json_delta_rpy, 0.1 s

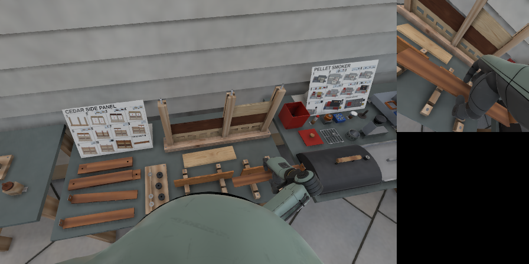R 513 -248 834, 2 1 -100, 94 35 3, 24, tips 22 26 129, 23 85 131, 8 54 76, -14 52 68. Base. Head 10 55. Camera 101 13 1695, 57 11 -81, 18 -98 0

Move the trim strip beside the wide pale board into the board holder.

{"arm": {"position": {"x": -3.6, "y": -4.4, "z": -14.9}, "grip": 0.08}}
